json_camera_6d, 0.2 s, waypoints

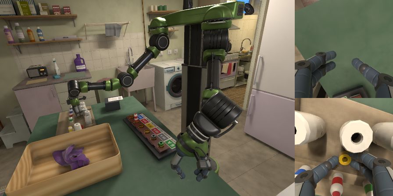R -501 125 1107, 8 92 38, 72 21 -66, 18, tips 0 -18 146, 12 17 147, -12 18 147. L 136 241 484, 7 92 38, -100 6 5, 30, tips 0 24 145, 12 -23 147, -12 -23 147. Base. Camera 529, -7 -92 -38
{"right": {"position": [-0.501, 0.125, 1.107], "rotation": [0.691, -0.322, 0.647, 0.718, 0.209, -0.664], "gripper": 0.018, "thumb": [0.000, -0.018, 0.146], "index": [0.012, 0.017, 0.147], "middle": [-0.012, 0.018, 0.147]}, "left": {"position": [0.136, 0.241, 0.484], "rotation": [-0.021, 0.382, -0.924, -0.997, 0.059, 0.047], "gripper": 0.030, "thumb": [0.000, 0.024, 0.145], "index": [0.012, -0.023, 0.147], "middle": [-0.012, -0.023, 0.147]}, "base": [0.000, 0.000, 0.000]}

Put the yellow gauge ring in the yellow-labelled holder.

{"right": {"position": [-0.501, 0.125, 1.107], "rotation": [0.691, -0.322, 0.647, 0.718, 0.209, -0.664], "gripper": 0.001, "thumb": [0.000, -0.011, 0.143], "index": [0.012, 0.011, 0.145], "middle": [-0.012, 0.013, 0.145]}, "left": {"position": [0.136, 0.242, 0.484], "rotation": [-0.022, 0.379, -0.925, -0.997, 0.063, 0.049], "gripper": 0.030, "thumb": [0.000, 0.024, 0.146], "index": [0.012, -0.023, 0.147], "middle": [-0.012, -0.023, 0.147]}, "base": [0.000, 0.000, 0.000]}
